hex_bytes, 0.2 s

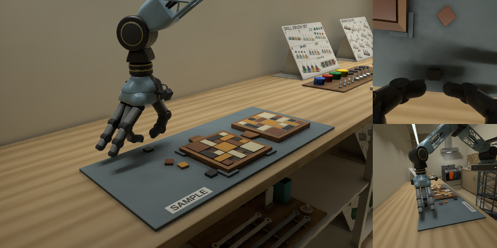R -119 331 789, 0 100 0, -70 -1 -71, 23, tips 0 -25 158, 30 124 157, 0 22 160, -30 122 159. Camera 376, -1 35 94, 100 3 0

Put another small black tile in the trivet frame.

7FE8048C58018057E3D85800800800800800800800800800800800800
